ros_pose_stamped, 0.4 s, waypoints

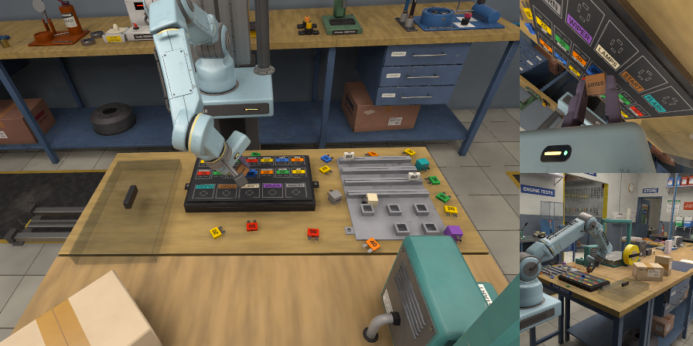R 622 109 951, -29 39 -87, 63 -61 -48, 25. Base. Camera 1229 185 1485, -75 -3 -66, 1 100 -5
pose: {position: {x: 0.6222, y: 0.1091, z: 0.9508}, orientation: {x: -0.895, y: -0.369, z: 0.064, w: 0.243}}
gripper: {position: 0.0254}
base: {forward: 0.0000, left: 0.0000, turn_left: 0.000}

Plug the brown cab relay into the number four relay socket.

pose: {position: {x: 0.6238, y: 0.0963, z: 0.9530}, orientation: {x: -0.910, y: -0.319, z: -0.082, w: 0.253}}
gripper: {position: 0.0155}
base: {forward: 0.0000, left: 0.0001, turn_left: 0.000}
